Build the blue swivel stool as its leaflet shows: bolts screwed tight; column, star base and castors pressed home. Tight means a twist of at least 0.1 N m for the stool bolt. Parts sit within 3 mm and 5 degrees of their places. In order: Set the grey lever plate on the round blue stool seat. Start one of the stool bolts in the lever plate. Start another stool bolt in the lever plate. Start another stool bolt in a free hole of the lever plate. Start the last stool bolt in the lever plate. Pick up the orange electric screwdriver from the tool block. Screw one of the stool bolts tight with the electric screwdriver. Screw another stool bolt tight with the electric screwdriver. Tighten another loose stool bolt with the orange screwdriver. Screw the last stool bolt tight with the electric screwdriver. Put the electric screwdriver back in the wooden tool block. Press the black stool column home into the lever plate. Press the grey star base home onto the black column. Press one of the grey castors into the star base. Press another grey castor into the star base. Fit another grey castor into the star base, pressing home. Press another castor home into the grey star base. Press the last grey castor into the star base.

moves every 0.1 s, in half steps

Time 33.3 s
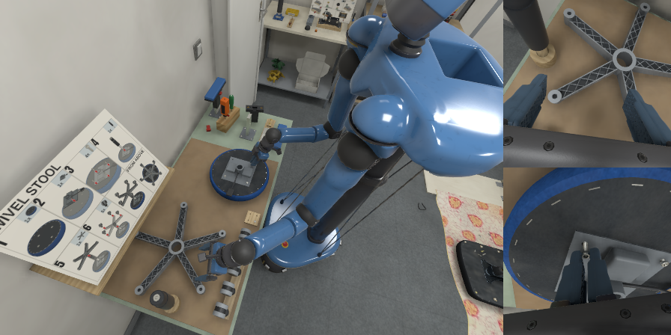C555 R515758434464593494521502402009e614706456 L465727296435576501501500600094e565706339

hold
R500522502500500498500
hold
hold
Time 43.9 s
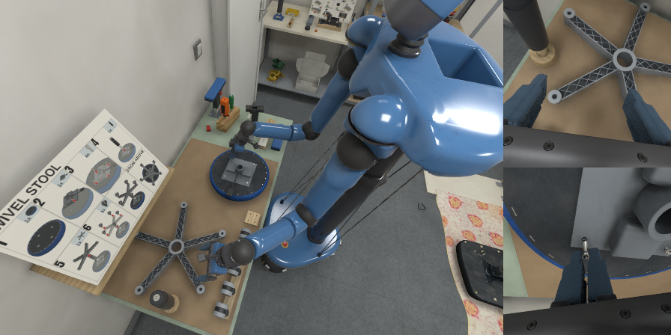C555 R486756444466594497508499400009e585706452 L464727296436576501501500600094e565706339

hold
R502504502504500502500
R502508502506500504500
R502512500504500504500
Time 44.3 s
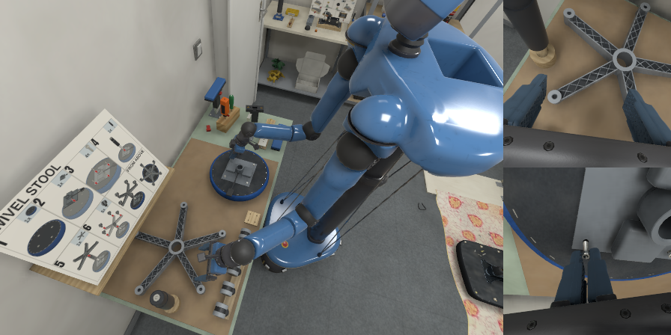C555 R486757444464593499508502400009e586706452 L464727296436577501501500600094e565706339

R502514500
R500516500
R500516500
R500510500
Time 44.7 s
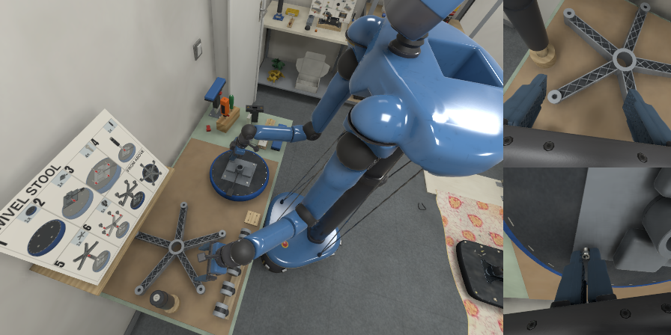C555 R486761444464593500508503400010e587706452 L464727296436577500501500600094e565706339

hold
hold
R498498500500500500512
hold
hold
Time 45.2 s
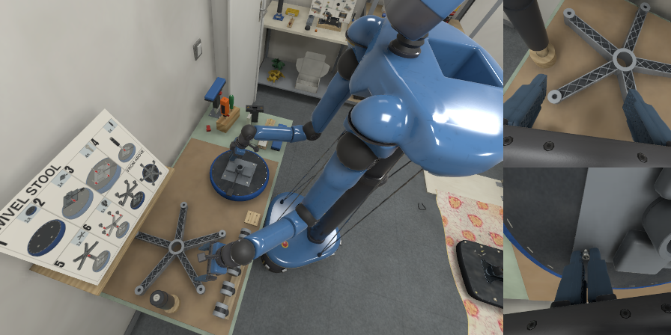C555 R486761444464593500508503400009e587706452 L464727296436576501501500600094e565706339

hold
hold
hold
R502496500500500500524
